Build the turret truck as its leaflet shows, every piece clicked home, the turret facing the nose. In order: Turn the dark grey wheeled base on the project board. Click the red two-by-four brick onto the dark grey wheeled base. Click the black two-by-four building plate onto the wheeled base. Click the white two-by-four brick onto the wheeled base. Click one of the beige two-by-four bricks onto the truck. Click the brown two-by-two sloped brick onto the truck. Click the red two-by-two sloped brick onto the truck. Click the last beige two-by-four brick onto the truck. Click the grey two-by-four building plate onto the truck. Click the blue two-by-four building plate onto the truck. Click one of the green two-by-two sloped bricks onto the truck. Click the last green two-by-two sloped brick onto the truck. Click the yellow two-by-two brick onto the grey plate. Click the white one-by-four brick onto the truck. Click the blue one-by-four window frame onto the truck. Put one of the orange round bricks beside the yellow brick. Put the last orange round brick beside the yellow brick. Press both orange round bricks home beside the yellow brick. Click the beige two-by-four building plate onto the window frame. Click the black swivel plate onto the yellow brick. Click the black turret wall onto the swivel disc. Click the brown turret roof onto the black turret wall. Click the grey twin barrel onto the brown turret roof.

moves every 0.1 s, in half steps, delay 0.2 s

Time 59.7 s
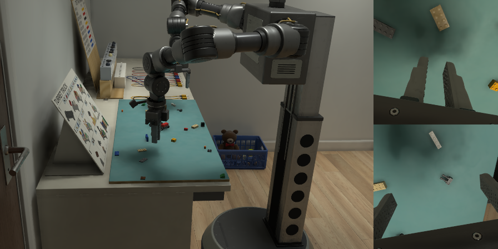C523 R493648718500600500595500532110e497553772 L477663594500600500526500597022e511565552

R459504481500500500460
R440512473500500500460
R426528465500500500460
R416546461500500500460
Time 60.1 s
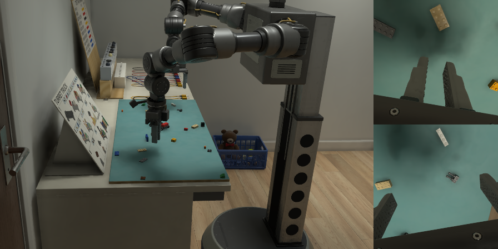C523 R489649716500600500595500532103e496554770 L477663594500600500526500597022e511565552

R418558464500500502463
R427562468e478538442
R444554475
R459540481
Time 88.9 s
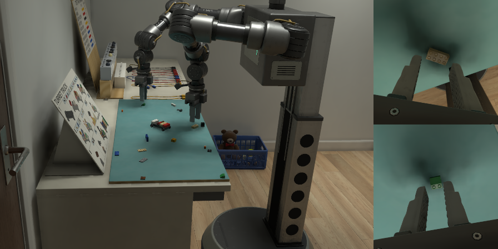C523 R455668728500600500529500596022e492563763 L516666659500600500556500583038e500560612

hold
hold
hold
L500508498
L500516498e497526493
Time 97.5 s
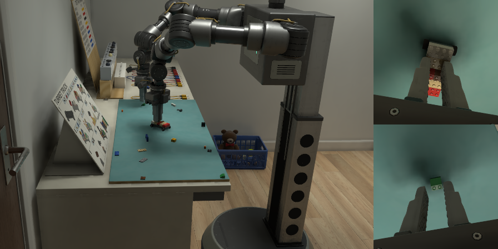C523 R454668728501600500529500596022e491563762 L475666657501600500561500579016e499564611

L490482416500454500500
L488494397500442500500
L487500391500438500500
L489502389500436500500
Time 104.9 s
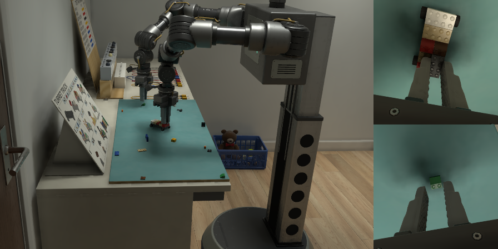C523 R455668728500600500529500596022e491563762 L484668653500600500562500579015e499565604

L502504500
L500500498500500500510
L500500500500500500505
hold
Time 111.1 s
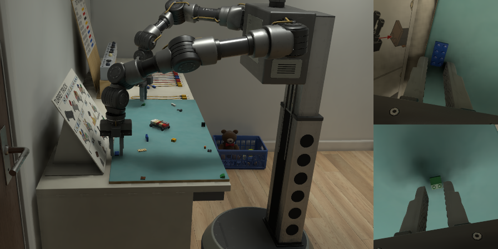C523 R455668728500600500529500596022e491563762 L443674583500600500599500514022e501579582

L500500500500500500478
hold
hold
hold
hold
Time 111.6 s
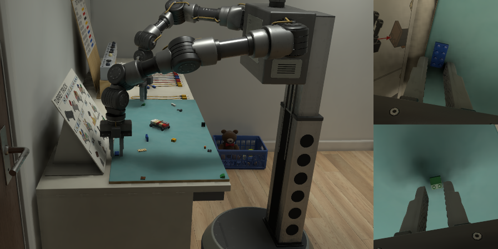C523 R455668728500600500529500596022e491563762 L443674583500600500599500514017e501579583

hold
L503488505
L508474512500498500500
L519454527500492500500
L531442544500488500500
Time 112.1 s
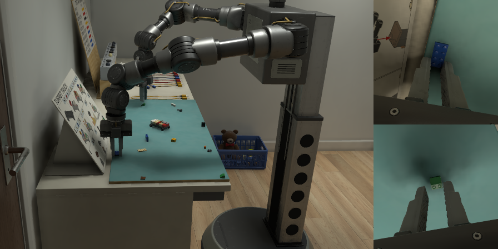C523 R455668728500600500529500596022e491563762 L443674583500600500599500514015e501578582

L543446565500484500500
L552464579500478498500
L557482586500472498500
L556494588500468500500
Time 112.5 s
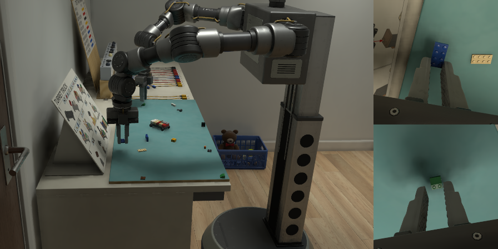C523 R455668728500600500529500596022e491563762 L448663592499600499598501522015e502568574

L557500586500464500500
L557500586502462498500e496508518
L558500589502464498500e489498530
L558500589500466498500
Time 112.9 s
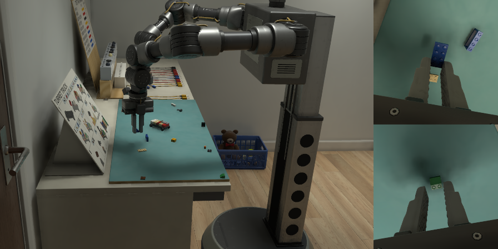C523 R455668728500600500529500596022e491563762 L460661610499600499590501543015e502567573

Re500498500 L556500588500468500500e490498547
L556500588500470500500e490496553
L551502577500476500500e491500551
L547504568500480498500
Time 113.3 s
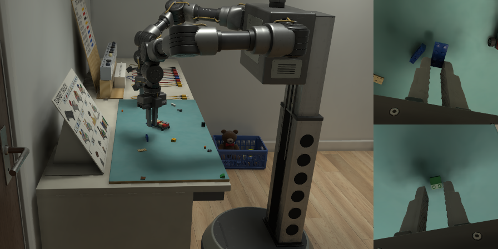C523 R455668728500600500529500596022e491563762 L473661629500600500576500565015e500567581

L537516555500484498500
L526526540500488500500
L515526524
L509516514502496500500
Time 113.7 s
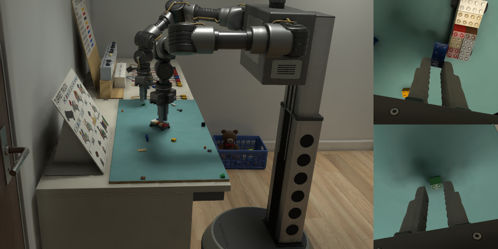C523 R455668728500600500529500596022e491563762 L482662643500600500566500575015e499569591

L503508505
L502502500
hold
hold
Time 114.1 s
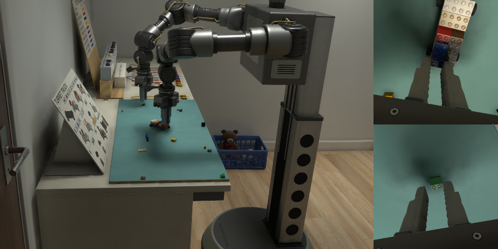C523 R455668728500600500529500596022e491563762 L485666647500600500562500578015e499572594

L500498500488500487500e498476547
L498496500479500475500e499464588
L497494503484502480500
L500500502e502486527
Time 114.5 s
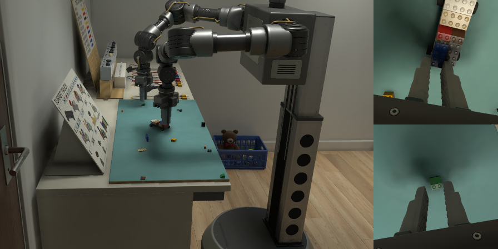C523 R455668728500600500529500596022e491563762 L485667647504600498562500578015e499571597

L500502500
L500502500
L499500504
L499504506
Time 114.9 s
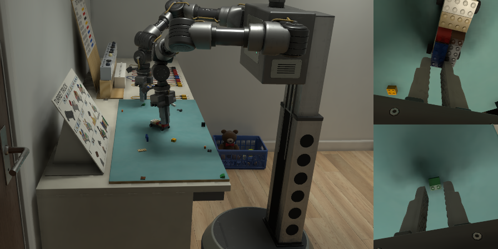C523 R455668728500600500529500596022e491563762 L485666648512599490563500578015e499567607

L497502503
hold
hold
hold
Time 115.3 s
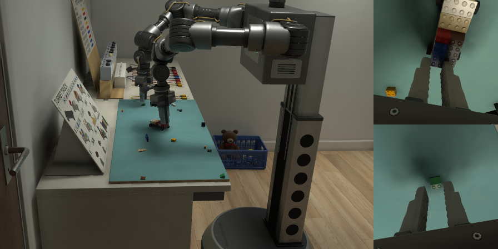C523 R455668728500600500529500596022e491563762 L484666648512599490563500578015e499567607

hold
hold
L500500500500498500510
L502500500500500500505
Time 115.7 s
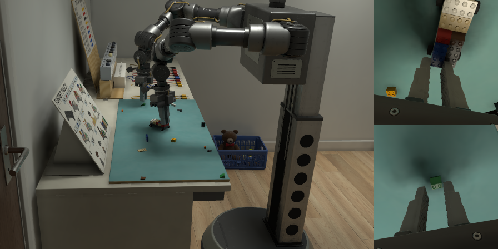C523 R455668728500600500529500596022e491563762 L484667648512599491563500578015e499567607

hold
hold
L500500500
hold
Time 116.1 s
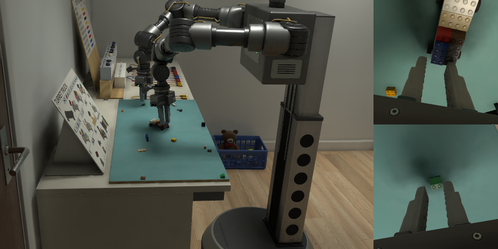C523 R455668728500600500529500596022e491563762 L484667648512599491563500578025e499567607

hold
hold
hold
hold
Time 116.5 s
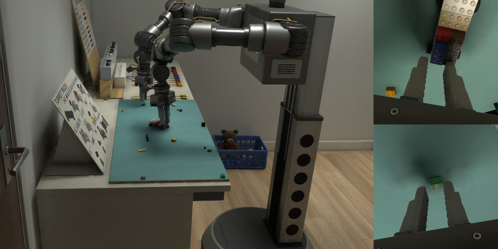C523 R455668728500600500529500596022e491563762 L484667648512599490563500578020e499567607

hold
L500496498
L495494503505500507500
L483496513514500519500
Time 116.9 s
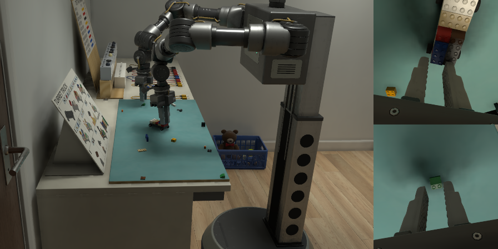C523 R455668728500600500529500596022e491563762 L484667648512599491563500578020e499567607

L481500514518500522500
L490500508512498513500
hold
L500500502
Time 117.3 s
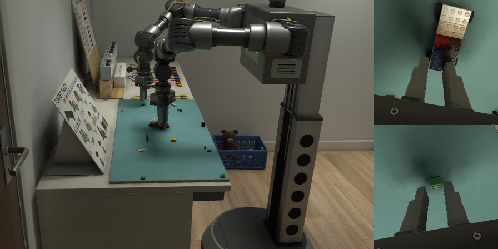C523 R455668728500600500529500596022e491563762 L482666650502600498563500578020e499566602

hold
hold
L498500502
L497500503500500500480
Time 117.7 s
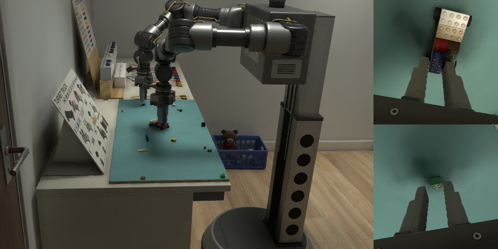C523 R455668728500600500529500596022e491563762 L481666651500600500562500578020e499567600

hold
hold
hold
hold
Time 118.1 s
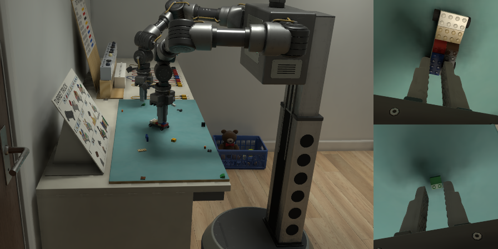C523 R455668728500600500529500596022e491563762 L481666651500600500562500578009e499567601

hold
L500502500
L500508500
L500516500
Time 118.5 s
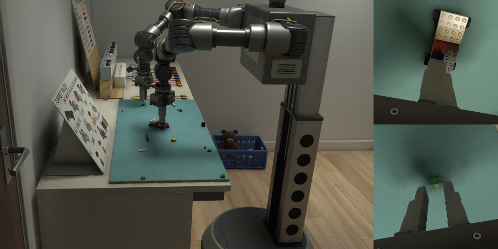C523 R455668728500600500529500596022e491563762 L481666651500600500562500578000e499567601

L500524498
L502530498
hold
hold
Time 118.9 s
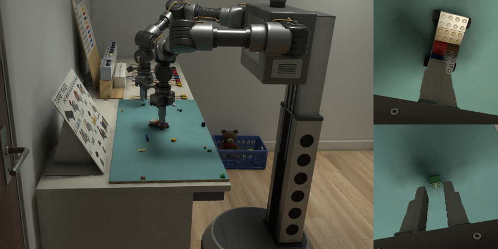C523 R455668728500600500529500596022e491563762 L481667651500600500562500578000e499567601

L500514498
L502500498
L504488491500500500500
L511476480500498500522
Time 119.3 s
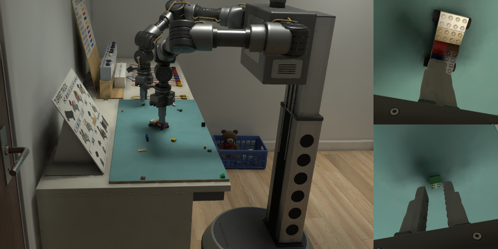C523 R455668728500600500529500596022e491563762 L481667651500600500562500578000e499568602

L523470460500496500500
L536474440500494500500
L543486423500492500500
L548496410500488498500
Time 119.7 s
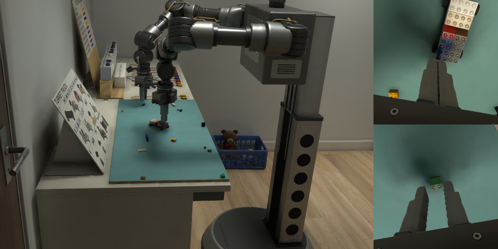C523 R455668728500600500529500596022e491563762 L484662645500600500561500580007e499564596

L552500405500486498500e519494406
L552500405500484500500e523490405
L553500407500480500500
L553500407500478500500
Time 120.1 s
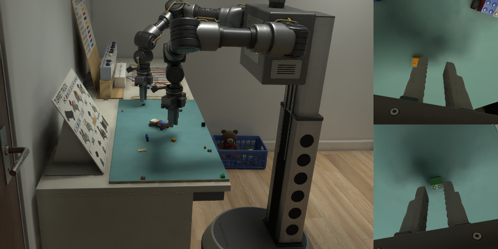C523 R455668728500600500529500596022e491563762 L494661627500600500553500585022e501562577

L553502407500476498500
L552500405498474498500
L552500405498474498500
L551500407500476500500
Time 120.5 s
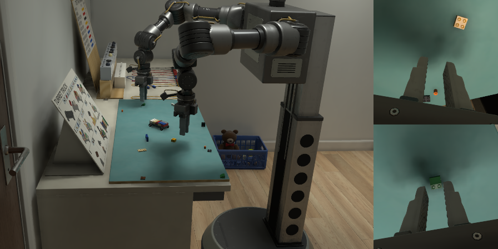C523 R455668728500600500529500596022e491562762 L505661607500600501538500592022e508562556

L553500407500478500500e568494413
L553500405500478500500
L551500407500480500500
L551500407498482500500
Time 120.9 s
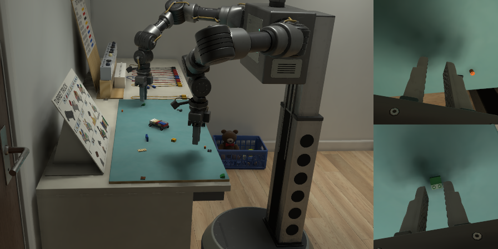C523 R455668728500600500529500596022e491562762 L516661586500600500521500598022e521562536

L551500407498486500500
L551500407500486500500
L549504415500488498500
L543510425500492498500
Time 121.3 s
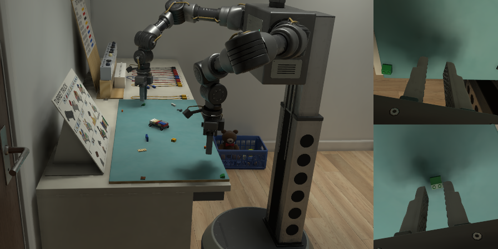C523 R455668728500600500529500596022e491563762 L527661566499600500509500600022e542563518

L534522438498494500500
L524532454498494500500
L514528472500496500500
L508518483
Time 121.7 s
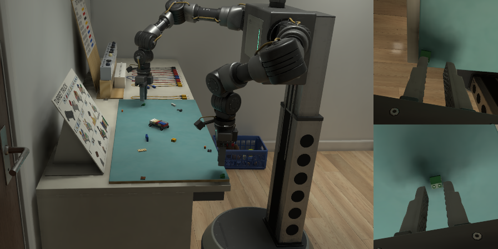C523 R455668728500600500529500596022e491563762 L535664551500600500503500600022e564565508

L503510495
hold
hold
L500498500
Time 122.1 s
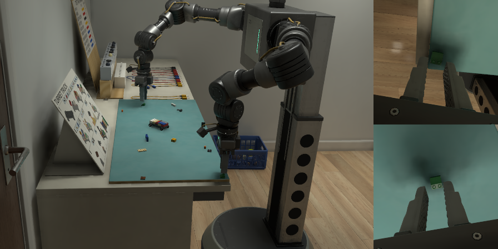C523 R455668728500600500529500596022e491563762 L537668548500600500501500600022e568568506

L500500500
L500508500
L500518502
L500522502e498516500
L500520500e500518502
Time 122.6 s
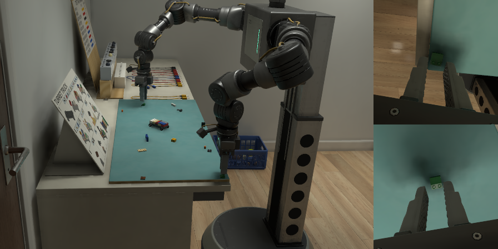C523 R455668728500600500529500596022e491563762 L536669548500600500501500600022e568568506

L500516500e500516502
L500510500e502512500
hold
L500502500
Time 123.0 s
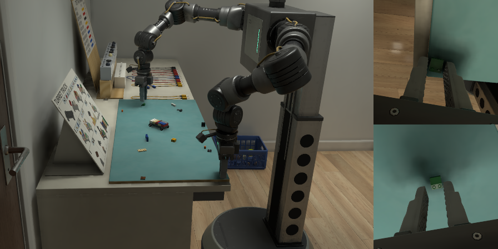C523 R455668728500600500529500596022e491563762 L536673549500600500501500600022e567571507

hold
L502500500500500500478
hold
L500500500
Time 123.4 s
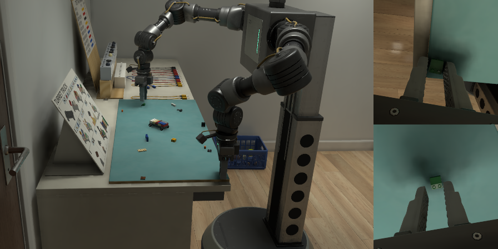C523 R455668728500600500529500596022e491563762 L536674549500600500501500600022e568572507

hold
hold
hold
L496486507500502500500
L490472516
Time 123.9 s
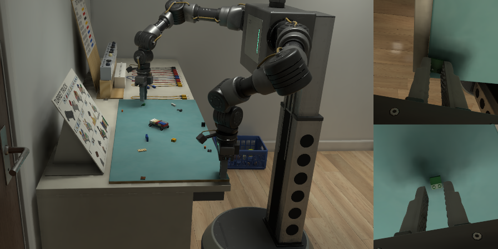C523 R455668728500600500529500596022e491563762 L536674548500600500501500600015e568572507

L480452537500504500500
L469440559498504500500
L456448578498508500500
L449468591500510498500
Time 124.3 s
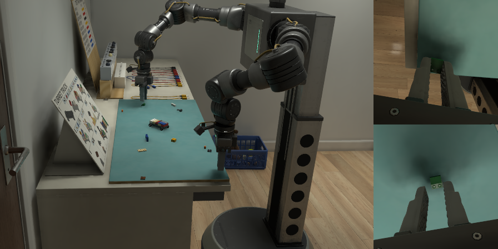C523 R455668728500600500529500596022e491563762 L533666554499600500503500600015e564570508

L447486595500512498500e379488566
L446496597500514500500e381492576
L446500597500516500500e392498581
L448498595500516500500e406500584
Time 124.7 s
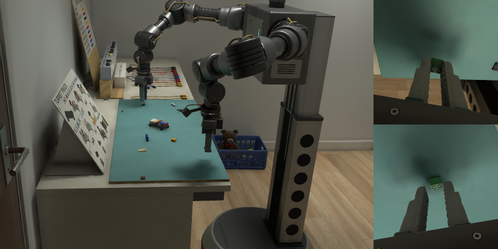C523 R455668728500600500529500596022e491563762 L523660573500600500511500599015e542566518

L448498595502520500500e415498588
L448500595502522500500
L447500595502522502500
L447500595500522502500
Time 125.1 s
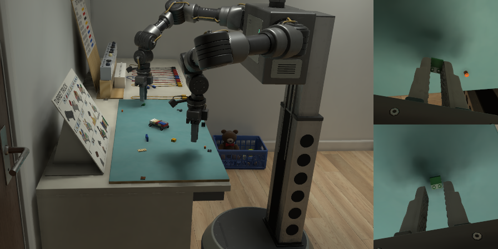C523 R455668728500600500529500596022e491563762 L512660594500600500525500597015e521566537

L446500597500524500500
L446500597500522500500
L446498597502520500500
L446498597502518502500e467492597
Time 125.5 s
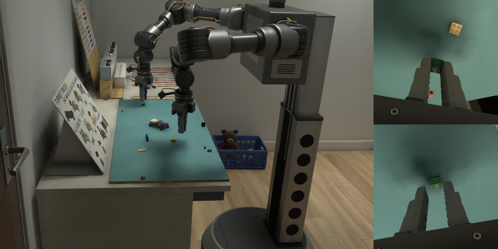C523 R455668728500600500529500596022e491563762 L500660614501600500540500591015e508567557

L448500595500516502500
L447500595500514502500
L447500595502512500500
L447500595502512500500
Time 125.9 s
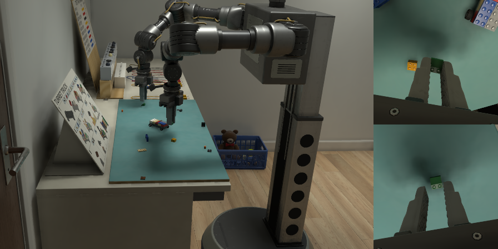C523 R455668728500600500529500596022e491563762 L489660635500600499552500586015e500566579

L450500587500510502500
L456504580500508502500
L466518564500506502500
L473530547502504502500
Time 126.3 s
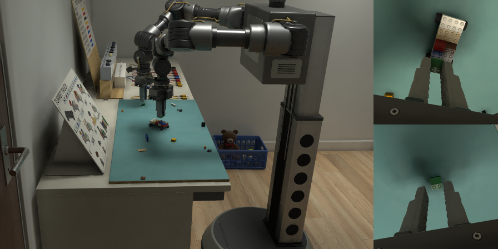C523 R455668728500600500529500596022e491563762 L478660654500600500558500581015e498567600

L483528529
L491518512500502500500
L497510503
hold
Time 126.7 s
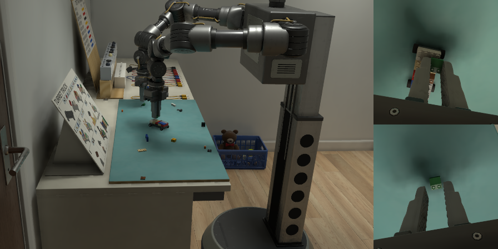C523 R455668728500600500529500596022e491563762 L473665663500600500561500579015e500571614

L500500500
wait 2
L500500500
L498502500
L497504495
L496506491
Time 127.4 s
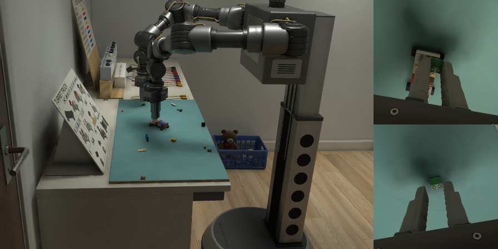C523 R455668728500600500529500596022e491563762 L473666664500600500561500579015e500572615

L495506493
L498508498
hold
hold
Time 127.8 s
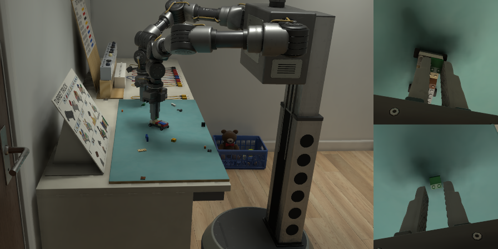C523 R455668728500600500529500596022e491563762 L472667663500600500561500579015e500572615

L500514500
L500518500500500500500
hold
hold
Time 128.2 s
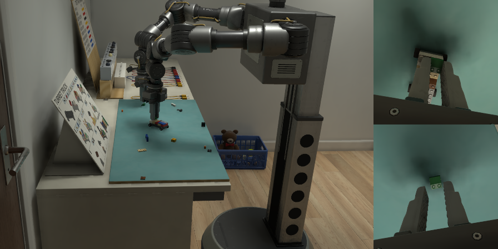C523 R455668728500600500529500596022e491563762 L472667663500600500561500579015e500572615

hold
L500508498
R498500500500502500500 L500500498
hold
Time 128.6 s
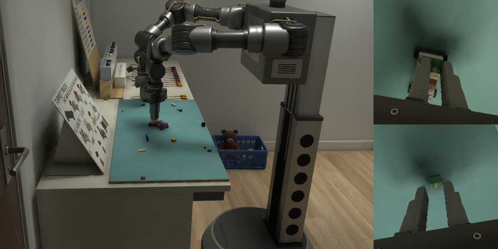C523 R455668728500600500529500596022e491563762 L472667663500600500561500579015e500572616

L500500500500500500510
L502500500500500500507
hold
hold
